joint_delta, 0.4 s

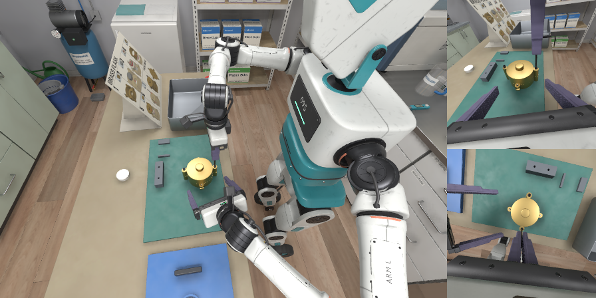R joints 95 7 -83 92 -85 98 75, 404 34 1026, 0 0 -100, 17 -99 0, 5. L joints 52 73 -69 123 -76 33 -38, 428 127 966, 30 -76 -57, -93 -36 -1, 128. Torso joints 392. Base. Camera 419 445 1615, -6 -60 -80, -100 5 4

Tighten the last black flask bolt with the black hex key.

R494499511502492510050495 B500500500
